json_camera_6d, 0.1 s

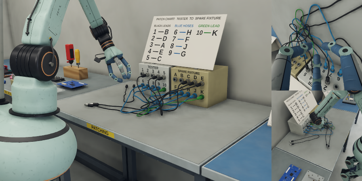R -53 -61 1326, 46 88 -11, -9 17 98, 27, tips 0 -21 147, 18 11 147, -19 11 147. Base. Camera 415, -4 -96 -26
{"arm": {"position": [-0.053, -0.061, 1.326], "rotation": [-0.883, 0.444, -0.153, -0.086, 0.168, 0.982], "gripper": 0.027, "thumb": [0.000, -0.021, 0.147], "index": [0.018, 0.011, 0.147], "middle": [-0.019, 0.011, 0.147]}, "base": [0.000, 0.000, 0.000]}

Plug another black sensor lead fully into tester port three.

{"arm": {"position": [-0.059, -0.057, 1.325], "rotation": [-0.936, 0.349, 0.050, 0.092, 0.106, 0.990], "gripper": 0.027, "thumb": [0.000, -0.021, 0.147], "index": [0.018, 0.011, 0.146], "middle": [-0.019, 0.011, 0.147]}, "base": [0.000, 0.000, 0.000]}
